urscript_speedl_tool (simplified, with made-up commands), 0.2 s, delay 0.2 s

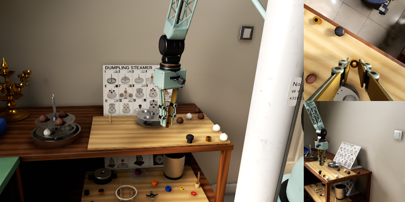R 83 449 1051, 0 100 0, -85 0 -52, 24. Camera 546, 1 32 95, 100 -3 0

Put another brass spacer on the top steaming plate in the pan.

speedl(in_tool([-0.122, 0.189, -0.078, -0.01, 0.00, -0.29]), a=5)
rq_move(234)
